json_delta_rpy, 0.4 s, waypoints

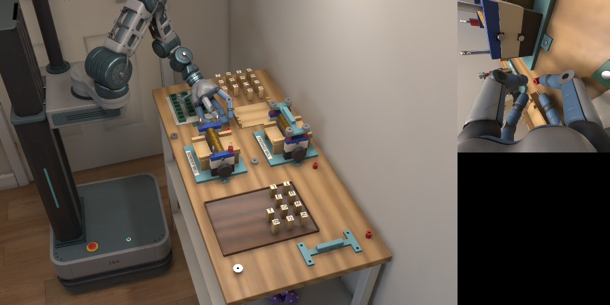R 483 -234 40, 40 -73 -56, 43 68 -59, 37, tips 0 -28 157, 28 0 158, 0 28 158, -28 0 158. Base. Camera 154 -1562 1141, 19 71 -68, 97 -26 0

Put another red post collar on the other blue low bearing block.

{"arm": {"position": {"x": 2.6, "y": -7.1, "z": 18.5}, "rotation": {"roll": 13.6, "pitch": 7.5, "yaw": -2.8}, "grip": 0.16, "thumb": {"thumb_x": 0.0, "thumb_y": 4.9, "thumb_z": -0.5}, "index": {"index_x": -8.4, "index_y": 0.0, "index_z": -2.0}, "middle": {"middle_x": 0.0, "middle_y": -8.9, "middle_z": -2.0}, "ring": {"ring_x": 8.4, "ring_y": 0.0, "ring_z": -2.0}}}
